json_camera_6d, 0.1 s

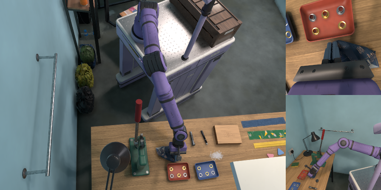R 198 374 1315, -4 88 48, -99 1 -11, 2. Camera 2144, 10 -44 -89
{"arm": {"position": [0.198, 0.374, 1.315], "rotation": [0.104, 0.478, -0.872, -0.994, 0.011, -0.113], "gripper": 0.002}}

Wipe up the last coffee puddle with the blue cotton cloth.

{"arm": {"position": [0.209, 0.366, 1.301], "rotation": [0.104, 0.478, -0.872, -0.994, 0.013, -0.111], "gripper": 0.005}}
